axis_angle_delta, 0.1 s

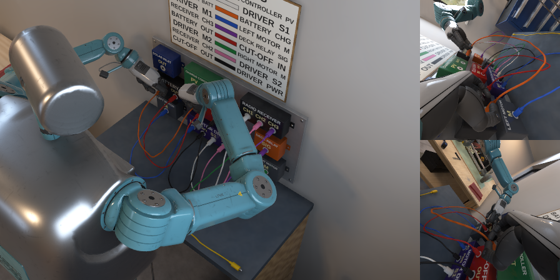R 499 39 264, 32 12 -94, 5 99 14, 0, tips 17 37 107, 19 54 108, 7 44 67. L 541 231 179, 31 -15 -94, -6 98 -18, 8, tips 18 -30 107, 18 -63 108, 6 -44 73. Base. Camera -295 -671 1308, 52 42 -74, 64 -77 0

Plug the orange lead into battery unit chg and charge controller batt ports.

right position: 1.0 0.6 0.2; rotation: 0.98 -0.21 0.02 1.9; thumb: 0.1 0.3 -0.2; index: 0.0 -0.2 -0.1; middle: 0.0 0.0 -0.1
left position: -1.1 -0.4 2.2; rotation: -0.80 -0.17 -0.58 0.9; gripper: 1.2; thumb: -0.1 0.2 -0.1; index: -0.1 -0.2 0.0; middle: 0.0 0.0 0.2
base: 0.0 0.0 0.0
